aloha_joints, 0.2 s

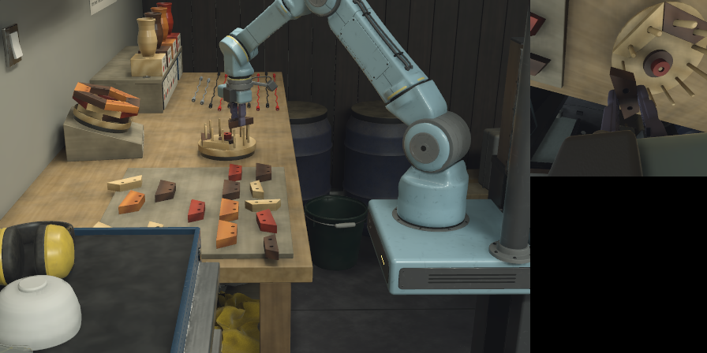R joints 38 38 -3 88 -16 64 -95, 489 -370 106, -1 -2 -100, 60 -80 1, 23. Torso joints 498. Camera 429 1436 603, 0 -94 -34, -100 0 0
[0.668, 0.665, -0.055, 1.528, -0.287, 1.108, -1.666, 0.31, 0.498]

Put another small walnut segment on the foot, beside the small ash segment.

[0.672, 0.673, -0.051, 1.532, -0.280, 1.100, -1.666, 0.00, 0.498]
